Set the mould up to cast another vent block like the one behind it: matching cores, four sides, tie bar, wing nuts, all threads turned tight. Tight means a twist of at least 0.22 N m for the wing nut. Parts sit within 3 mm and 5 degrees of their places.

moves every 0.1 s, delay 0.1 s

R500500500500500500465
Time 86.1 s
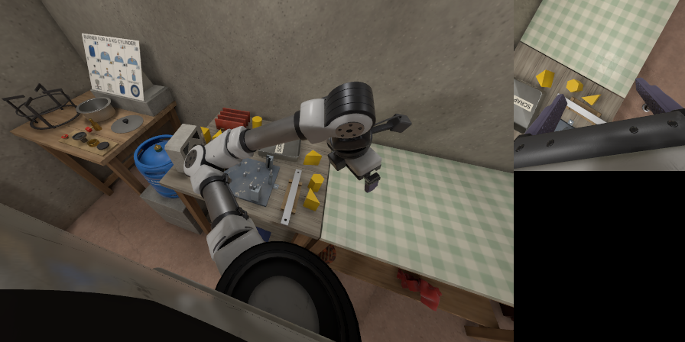C552 R564590321547586518535501406110e465592329

R497496505500499500500e494493498
R493490512500497499500e486484494
R486488526500493499500e477482489
R478490540501489498500e475493485
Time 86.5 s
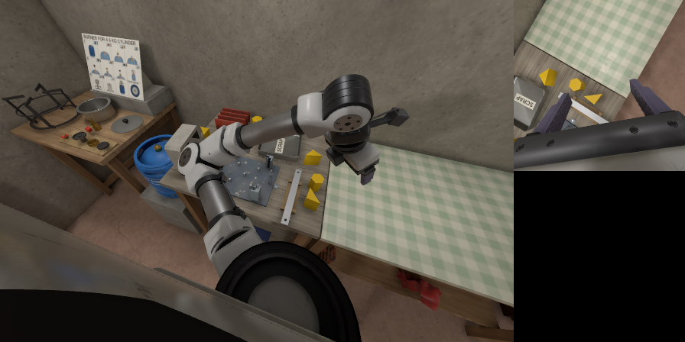C552 R562588324547586519537500407086e462589328

R473495552501486498500e479505485
R470499557501484498500
R470503558501484498500
R469505558502484498500
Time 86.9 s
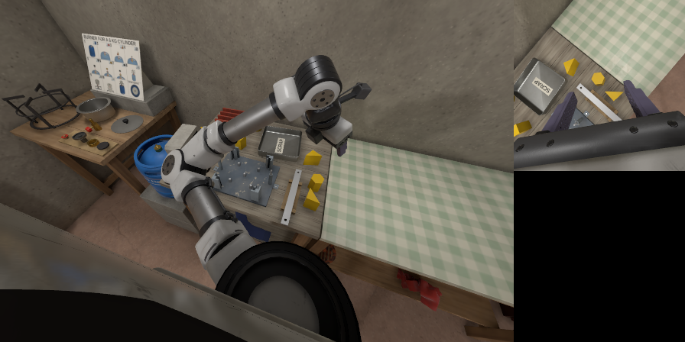C552 R553586342545585528552500415075e453589322

R469508558502484498500
R469509559502484498500
R470511558502485498500
R471512558502485499500
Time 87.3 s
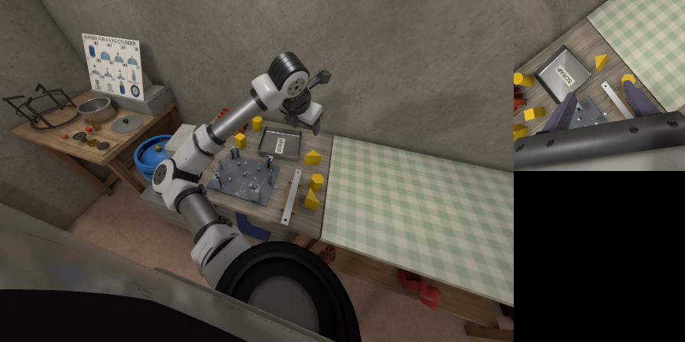C552 R539590369539583540571500430075e448593317

R471514558502485499500
R471515558502485499500
R471518558502485499500
R472519557503485499500
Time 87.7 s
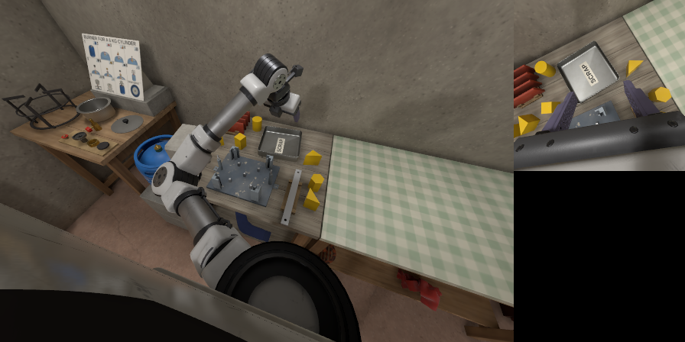C552 R528595392532581549584500446075e447595316

R473521557503486499500
R473523556503486499500e512508508
R474526556502486499500
R475529555502487499500
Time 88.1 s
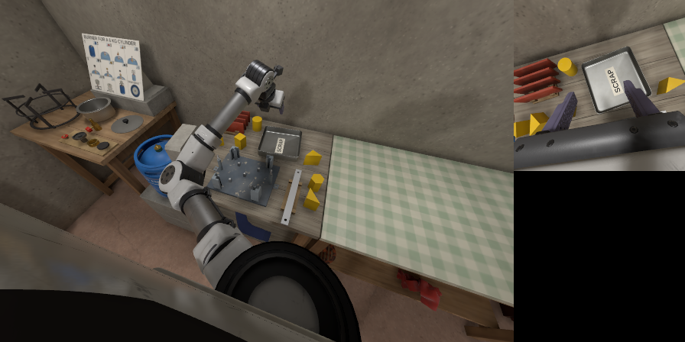C552 R516604415522580556593500463075e450596318

R477531554502487499500
R478534553503488500500
R481538551503489500500
R483543549502490500500
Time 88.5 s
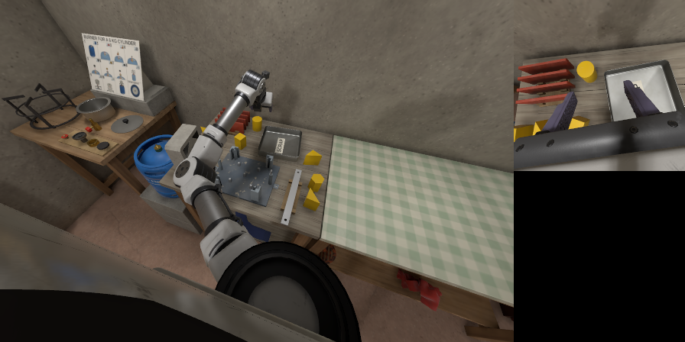C552 R506617436513578561598500480075e457598323

R487547544502492500500
R491549539502494500500
R495544529501496500500
R499535520501498500500
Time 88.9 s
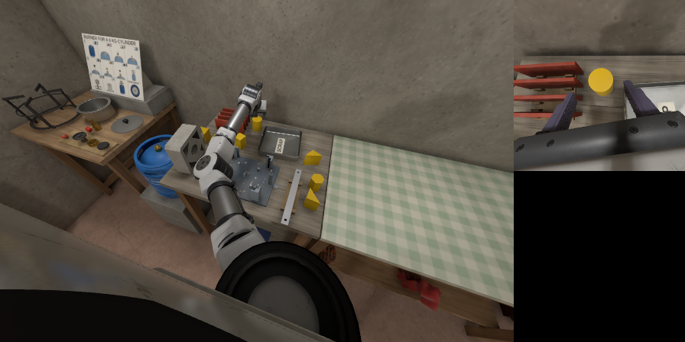C552 R501636453506577563599500490075e469600329

R501521511501499500500
hold
R502501501
hold
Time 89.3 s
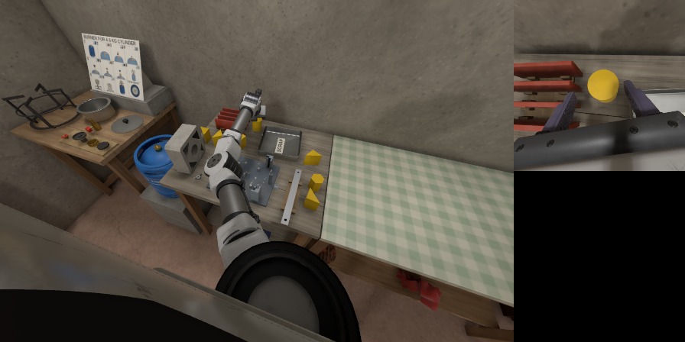C552 R500643457505577564600500491075e476601331

hold
hold
R501501501
R503506506
R505513512500501501500
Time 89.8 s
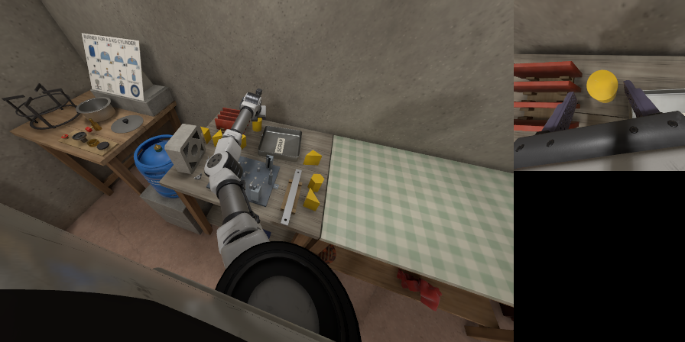C552 R501643457505577564600500491075e476601332

R505519513
R503522512
R502520509
R501515506
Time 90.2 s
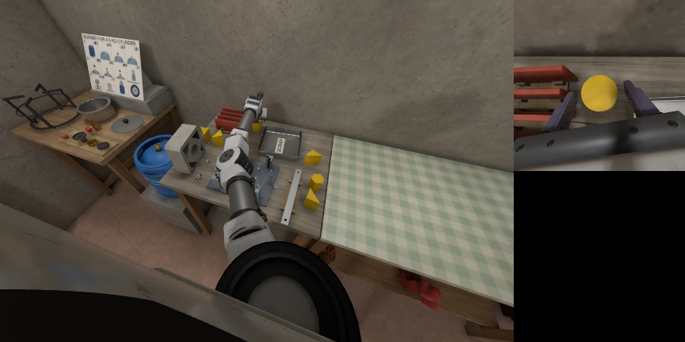C552 R502650462505577564600501490075e486600335

R500508503
hold
hold
R500500500500500500460
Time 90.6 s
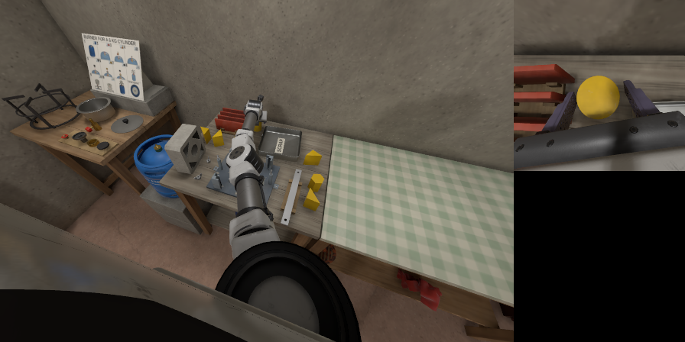C552 R503654463505577564600501490075e492599336

R500501500500500500460
R500500500500500500460
R501500500
R500500500500500500460
R500500500500500500490
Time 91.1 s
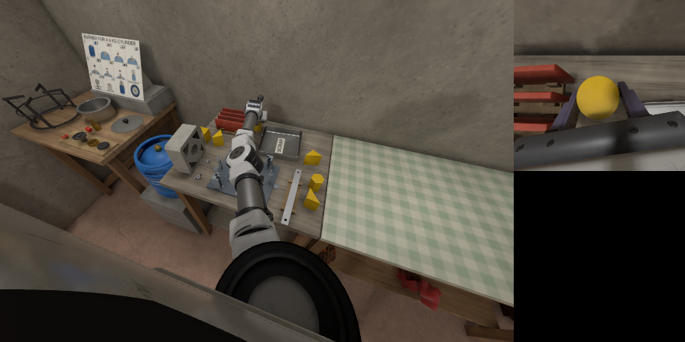C552 R503654464505577564600501490055e492599336

R500500500500500500490
R500500500500500500490
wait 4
R500488499
R499475496
R497464488501501500500
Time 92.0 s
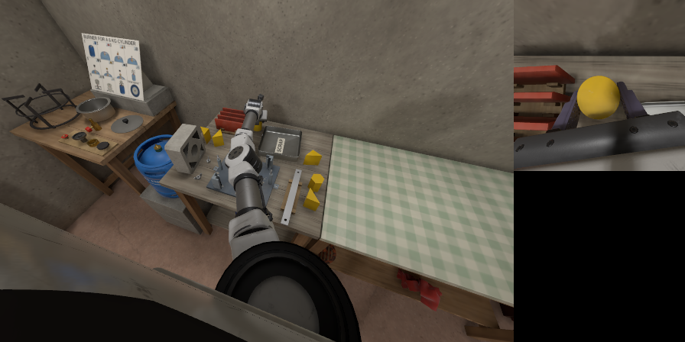C552 R503652463505577564600501490055e491599336

R496463477501502500500
R494465467500503500500
R493468455500504500500
R490472444500505500500e446520465
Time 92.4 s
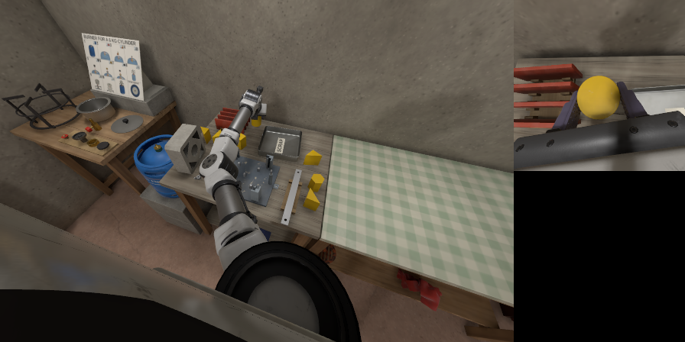C552 R501638453507576564599502488055e473601330

R489479435499506500500e448522459
R489484432499506500500
R489491430499506500500
R489495430499506500500
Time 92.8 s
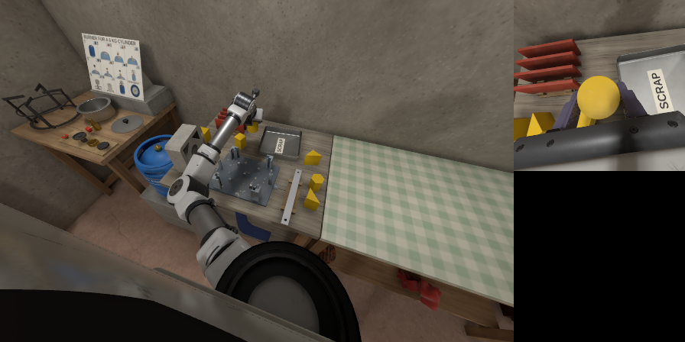C552 R497630427511576564598502480055e452608315

R489500430499506500500
R489504430499507500500
R489509430499507500500
R489514432499506500500
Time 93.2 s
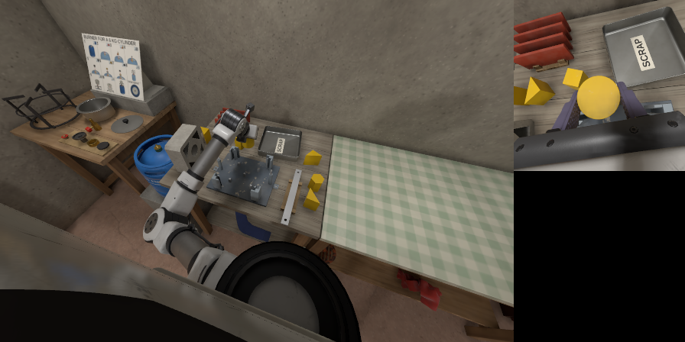C552 R492630399517576562596502472055e439618294

R490523437499505500500
R491529445499505500500
R494531463
R497527481
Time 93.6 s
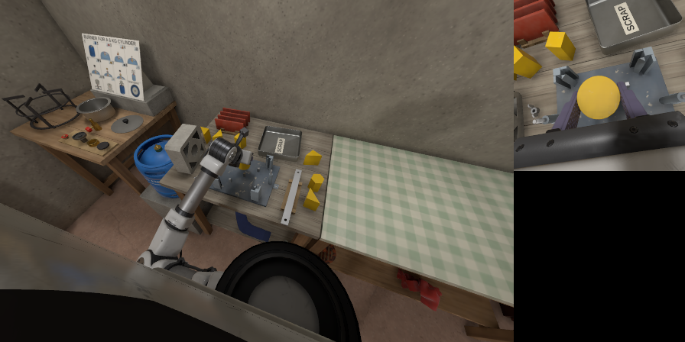C552 R488639375521577561594502466055e435629270

R499517494500501500500
R500506498
hold
hold
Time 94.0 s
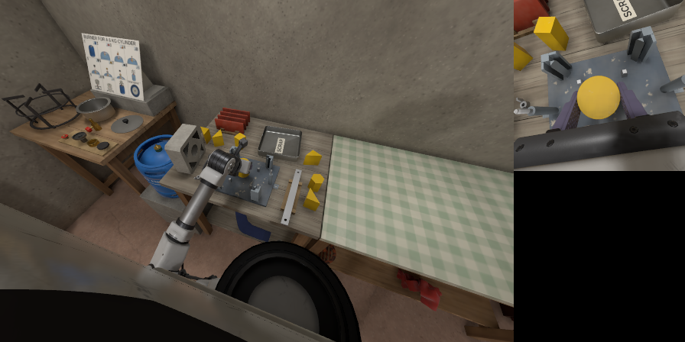C552 R488644373522577561594502465055e436634262

hold
R502501501499500499500
R503502501498500499500
R503504501
R501505500
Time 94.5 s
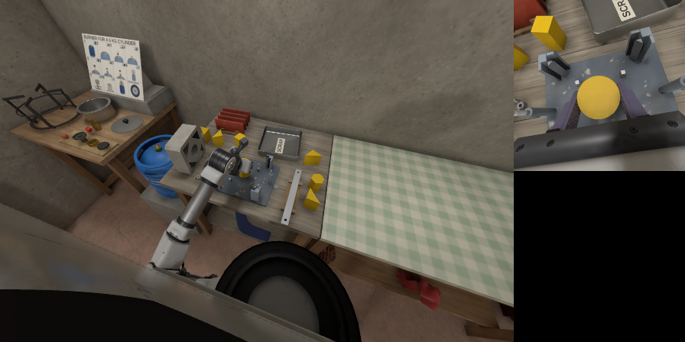C552 R489645373522577559594500465055e436634263

R500506500
R499506499
R500504500
R500502500
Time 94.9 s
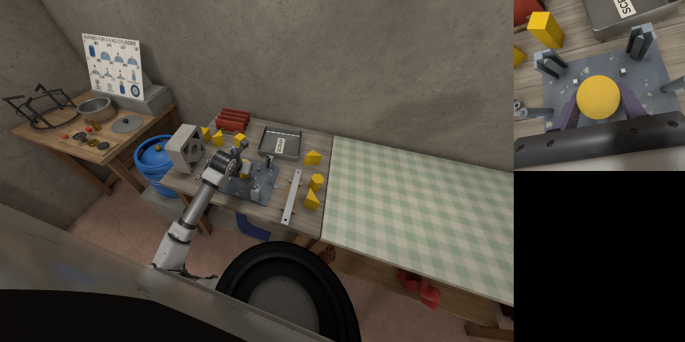C552 R489647373522577559594500465055e437634263

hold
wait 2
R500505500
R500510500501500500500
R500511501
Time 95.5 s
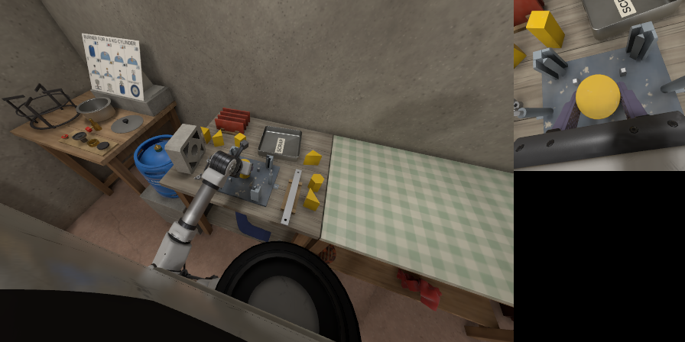C552 R489648373522577559594500465055e437635262

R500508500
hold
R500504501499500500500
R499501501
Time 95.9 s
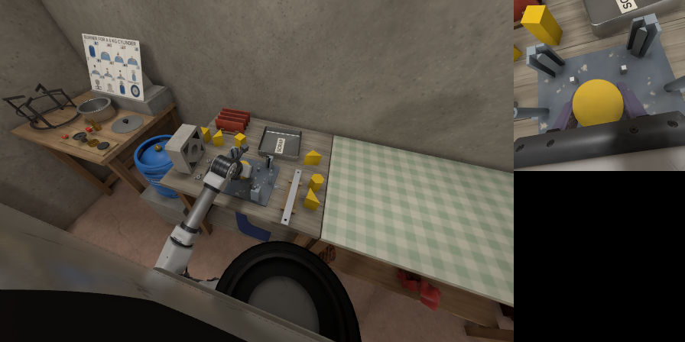C552 R489651373522577560594500465055e438637261

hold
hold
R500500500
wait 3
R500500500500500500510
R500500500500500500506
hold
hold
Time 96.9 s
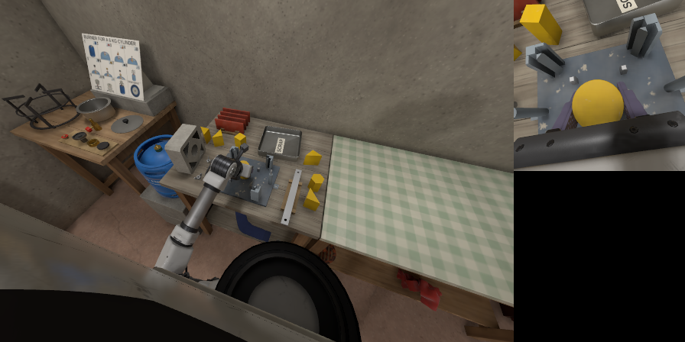C552 R489651373523577560594500465055e438637261

hold
hold
hold
hold
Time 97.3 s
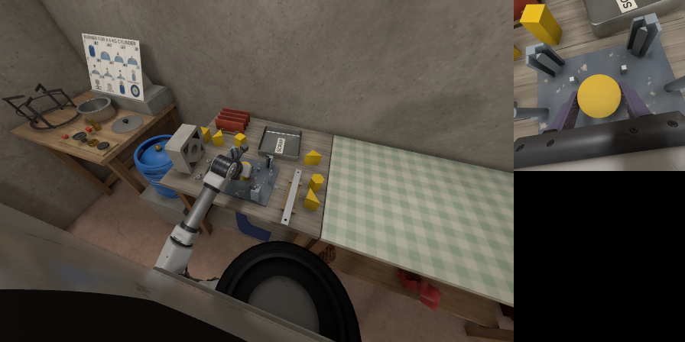C552 R489651373522577560594500465061e438637261

R500491500
R500481500500500500496
R500472500
R503469498498499501500
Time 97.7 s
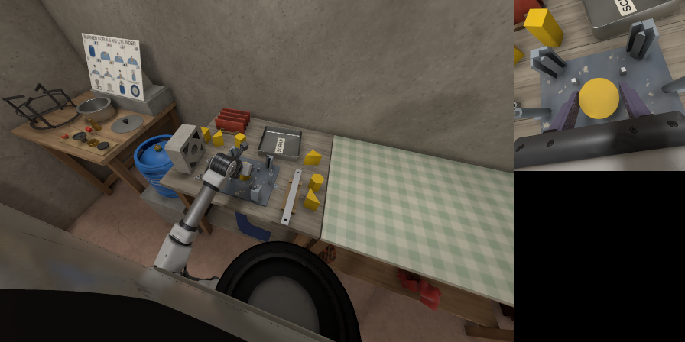C552 R489648373522577560594500465061e437635262

R514471490493496502500
R526478481488492504500
R537486473484490505500
R543490469483488504500e504473553
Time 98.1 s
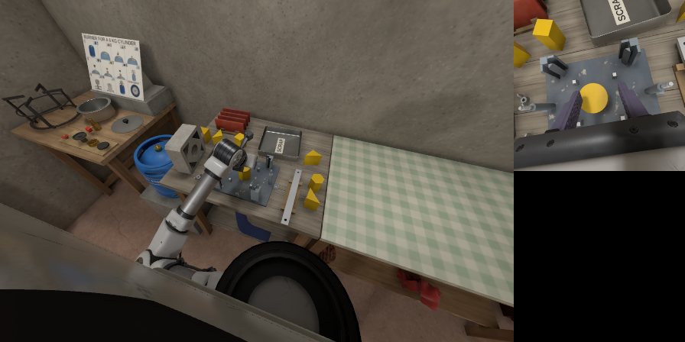C552 R494637369517582554595500470057e434627272

R547494467485487503500e503461553
R549496467488486502500e502450552
R550498467492486501500e506443551
R551500467496485500500e513441551
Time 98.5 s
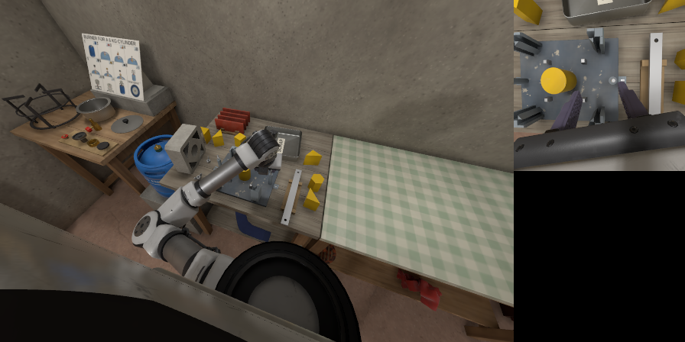C552 R512634356505592538599500487057e435613293

R552502468501485500500e525441553
R551504470506485500500e538445554
R550505472510486501500e555446556
R548507474514486502500e571450556
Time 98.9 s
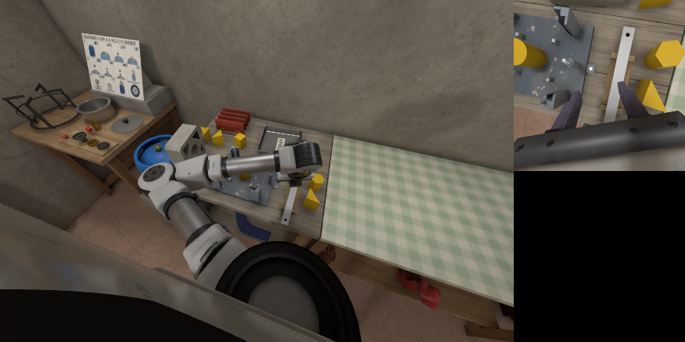C552 R532634343496592538600501508057e445589315

R545510478516487503500e585452551
R539513482517489503500e594458539
R527515489514492503500e578469524
R516516495509495502500e553483512
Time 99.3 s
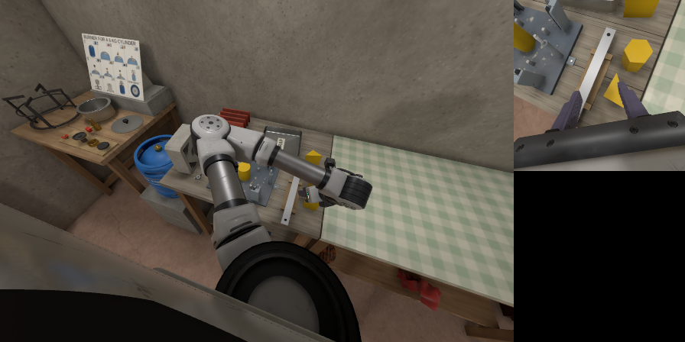C552 R550638334484582555597501525057e477570335

R506511500504497501500e526492504
R502504500
hold
hold
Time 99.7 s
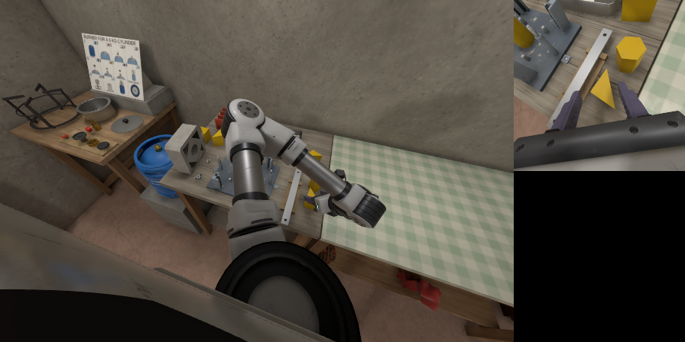C552 R554642333480576562595501530057e492565338

hold
R499509503500501499500
R497517506
R496522508500501499500
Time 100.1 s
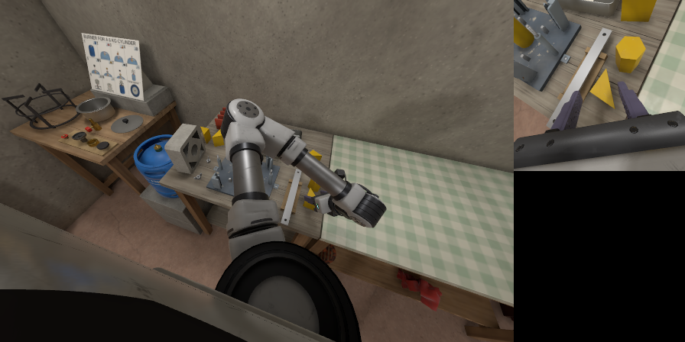C552 R554643333480576562595501530057e491565338

R497521507
R498519506
R499514505
R499508503
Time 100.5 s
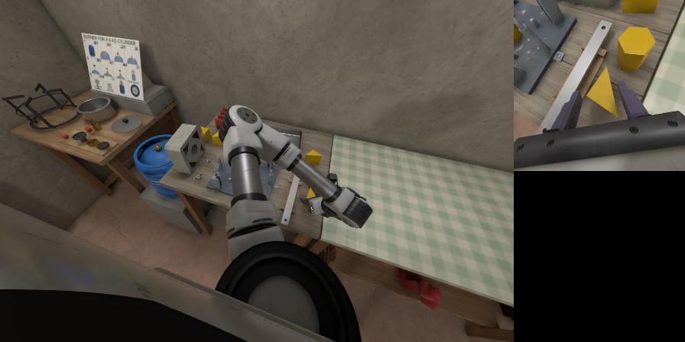C552 R553651335481577562596500529057e490569338

hold
hold
R500499500500500500460
R500500500500500500460
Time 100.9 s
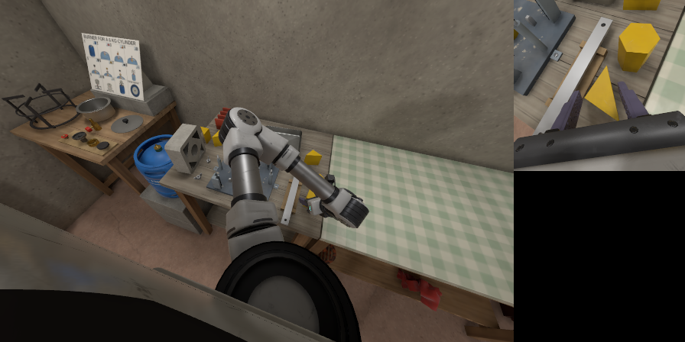C552 R552654336482577562596500529057e490570338

R500500500500500500460
R500500500500500500460
R500500500500500500462
hold
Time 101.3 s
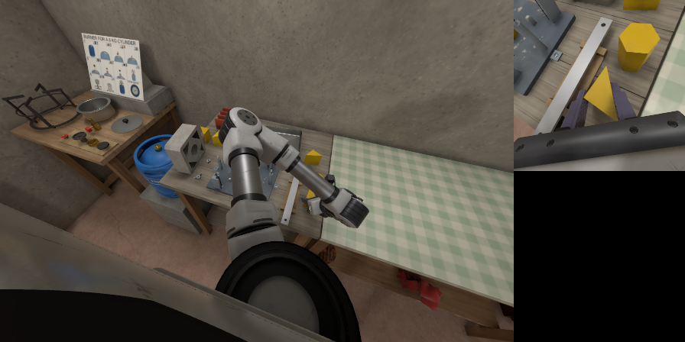C552 R552654336482576562596500529037e490570338

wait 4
R500487500
R497474502
R488459509500499500500
R477452516
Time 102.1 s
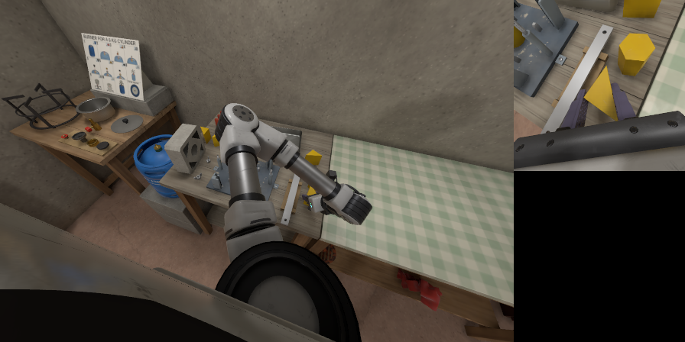C552 R551647337482577562596500529037e488567337

R465452524500498500500
R456457529500498500500
R450464532500497500500
R447468532500497500500e434490456
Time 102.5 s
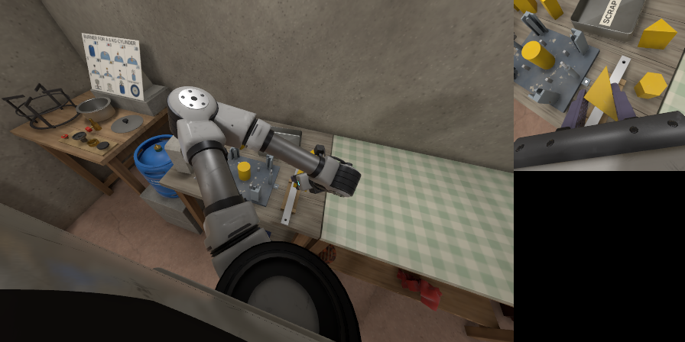C552 R537629347480577561595500531037e468553328

R443473530500497500500e439499453
R440478528e447498449
R437484524501497501500e453492446
R435489519501497501500e458495444
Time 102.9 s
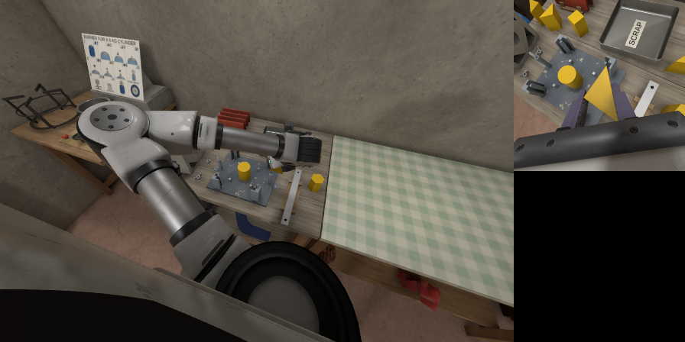C552 R514619359478577560594500535037e444550309

R433498513500497500500e464500444
R432507508500497500500
R436520503500497500500
R443533501500497500500
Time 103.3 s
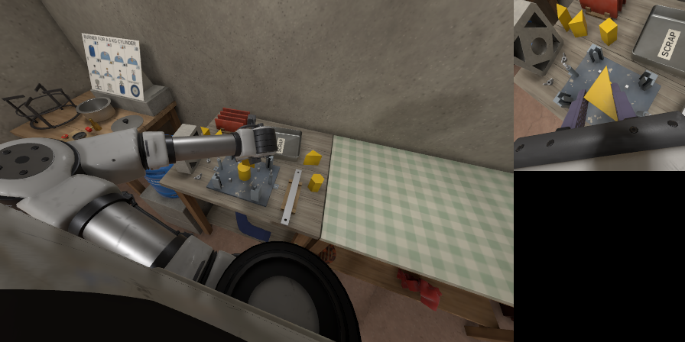C552 R487619364475577559592500539037e428549286

R456546500
R469552499500499501500e489530489
R484546499e494526499
R494534499e498521504
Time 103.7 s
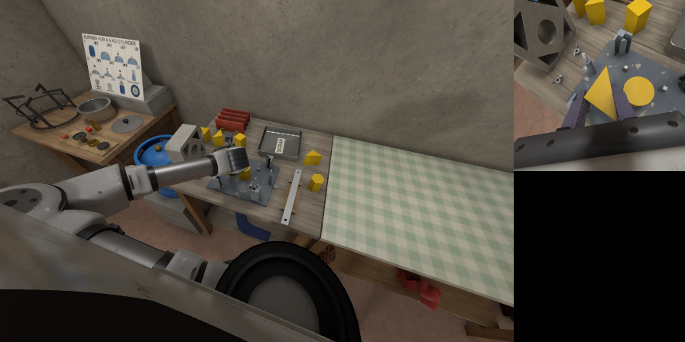C552 R470638364474577558591501541037e421560275

R500518499e499513503
Re499505500
hold
R500499500
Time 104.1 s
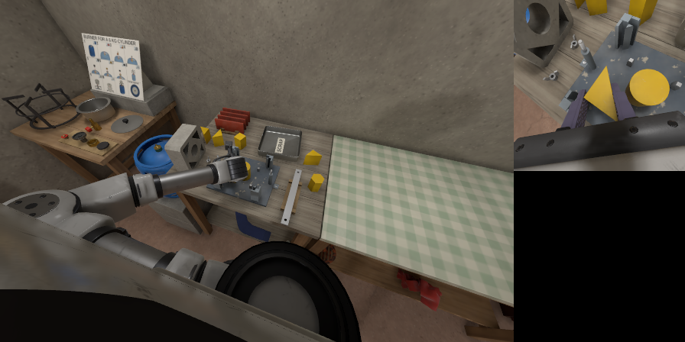C552 R470644364473577558591501541037e420566276

hold
R500500501501499500500
R500502501
R500504501501499499500
R499506501
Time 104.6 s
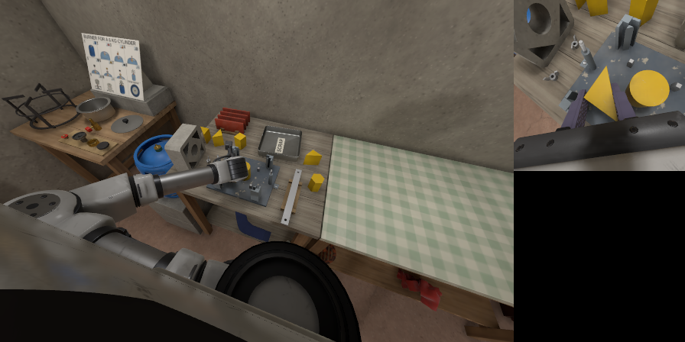C552 R470644364473576559591500541037e420566276

R499508501
R500509500
R500510500
R500511500
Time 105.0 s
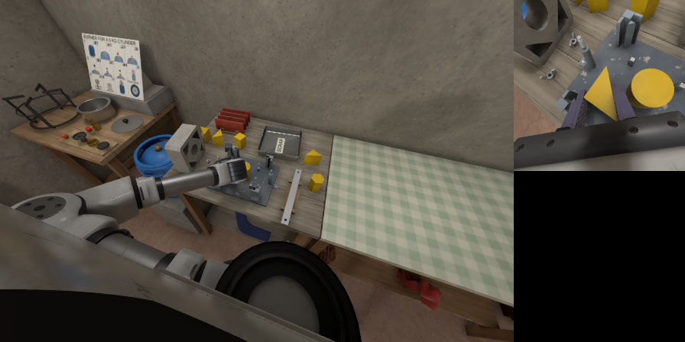C552 R470647365473576559591500542037e420569276

R500509500
R500506500e502502504
R500504500
hold
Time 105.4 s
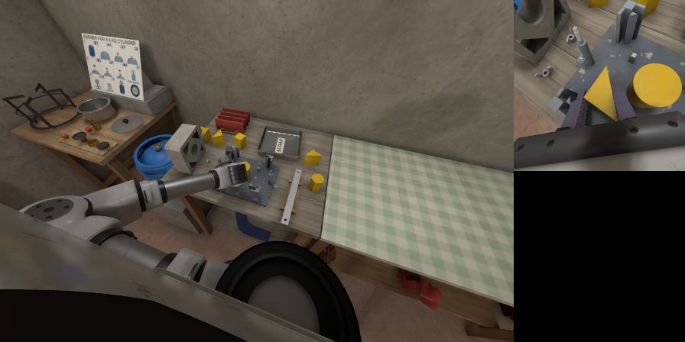C552 R470651364473576559591499542037e420572277

hold
R500501500500500500510
R500501500500500500506
hold
hold
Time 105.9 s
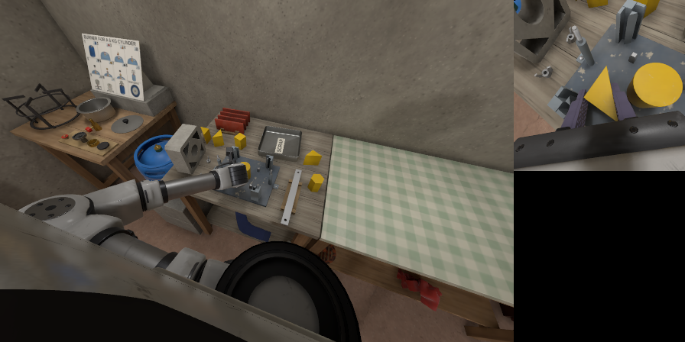C552 R470651364473576559591500542038e420572277

hold
hold
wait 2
R500490500
R500480500500500500514
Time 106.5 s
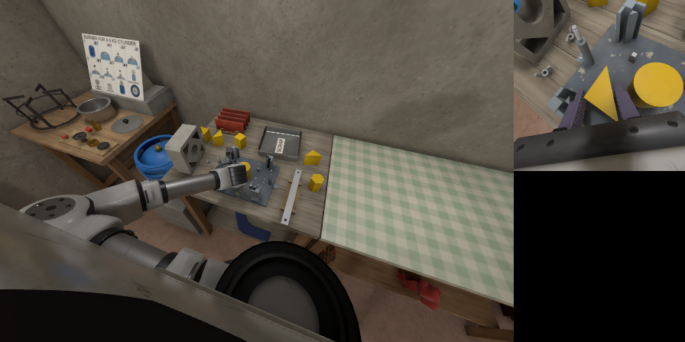C552 R470651364473576559591500542043e420572277

R500469501
R499466505499502500500e501472493
R494466519497508499500e504467494
R490471534494515498500
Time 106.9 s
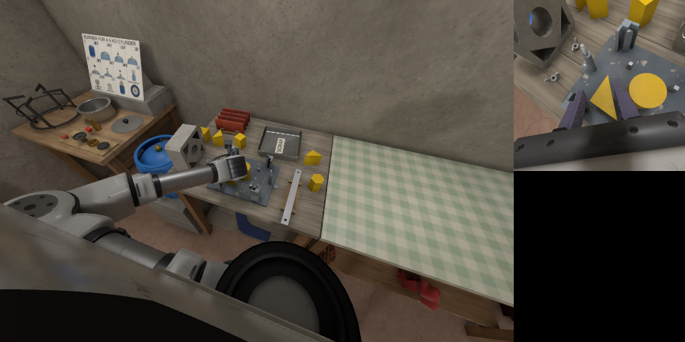C552 R470641365474576559591500541050e420564275

R486477545493520498500
R485483550493522498500
R484488552493523498500
R485491553492524499500
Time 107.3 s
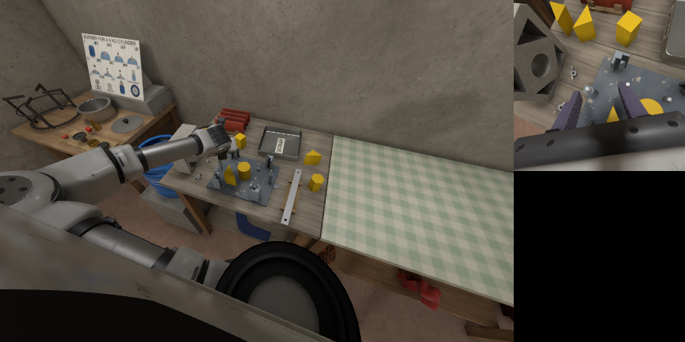C552 R464631381489582556598500518057e423553277

R484496554492524500500
R484500554492524501500
R483507553493523502500
R484512551493523502500
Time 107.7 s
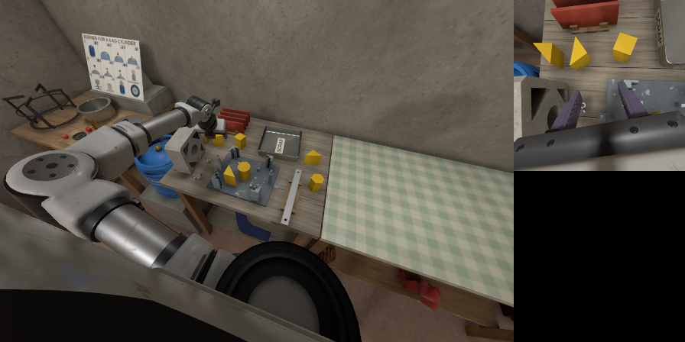C552 R458629403507588547599500486057e428559291

R486521548494521502500
R490528542495518502500
R494532529496512503500
R498528516
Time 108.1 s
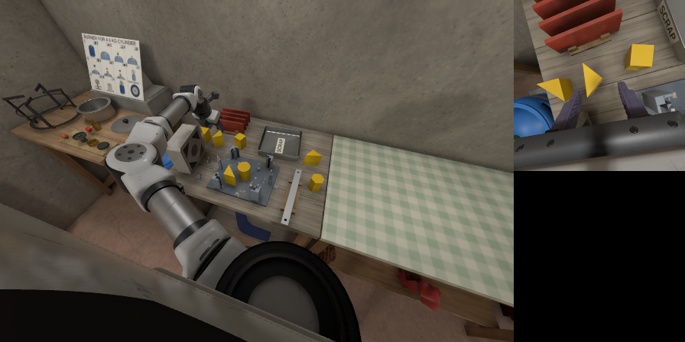C552 R452636423517592535591500458057e440573312

R499517506
R499507502500500501500
hold
hold
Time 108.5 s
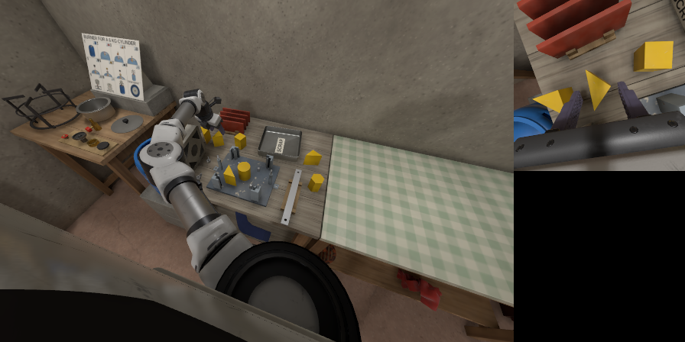C552 R452643427516593533588501453057e447578318

R500500499
hold
hold
R500508501501501500500
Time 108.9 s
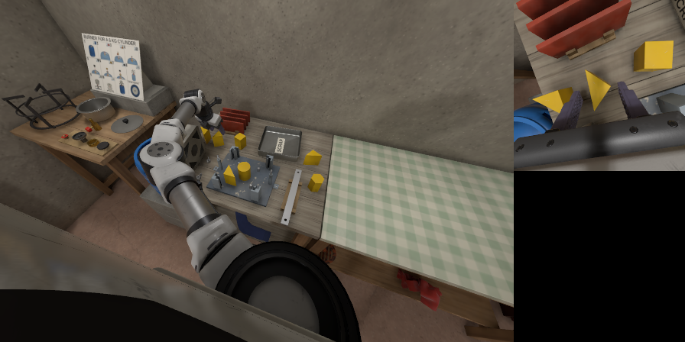C552 R452643427516593533588501453057e447578318

R501516502
R501522503
R502521503
R501518503
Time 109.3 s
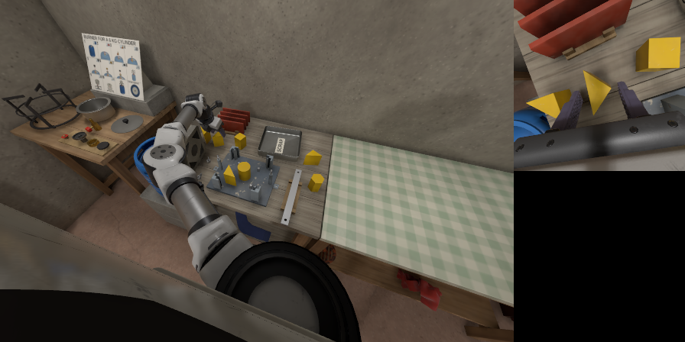C552 R452648428517593533588501452057e448581318

R501514502
R500508502
hold
hold
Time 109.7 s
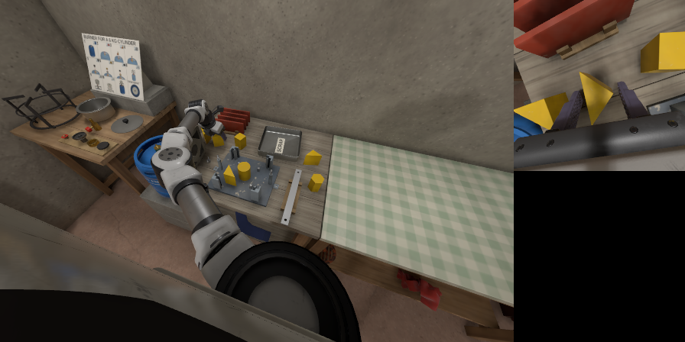C552 R452654429516593533588502452057e450585320

R500500499500500500460
R500500500500500500460
R500500500500500500460
hold
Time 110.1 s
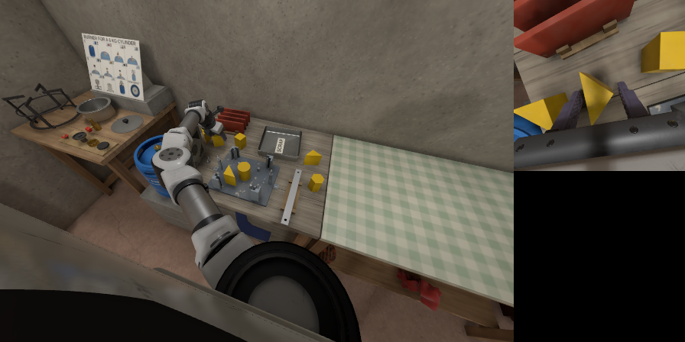C552 R452654429516593533588502452057e450585320

R500500500500500500460
R500500500500500500460
hold
hold
hold
